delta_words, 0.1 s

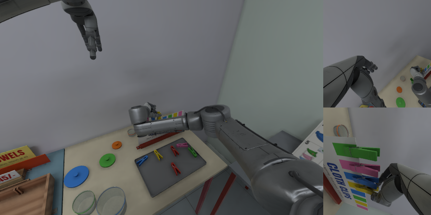R -23 504 683, 73 55 42, -49 -1 87, 7, tips 16 34 135, 18 67 136, 7 49 67, -11 46 60. L -221 98 489, 0 100 0, 32 0 -95, 104, tips 9 10 133, 25 -112 135, 7 -113 135, -11 -113 131. Base. Camera 736, 0 56 83, 100 0 0

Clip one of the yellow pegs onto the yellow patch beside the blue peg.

R down 2 close 7t501503499i500497499m500500500r500500500 L right 0 B500500500
